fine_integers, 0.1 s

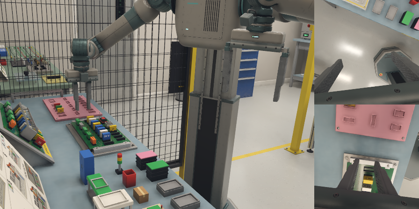R 445 -393 82, 0 0 -100, -86 50 0, 39. L 542 334 298, 0 0 -100, 0 -100 0, 128. Base. Camera 1381 531 514, -82 -48 -30, -52 86 4
44526,-39291,8156,15650,-27211,-38,3896,54208,33422,29842,31396,11,-32,12800,0,0,0

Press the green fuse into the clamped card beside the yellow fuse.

43244,-45784,8166,15621,-27192,10,3896,54210,33381,29858,31401,10,-41,12800,2,-18,-2
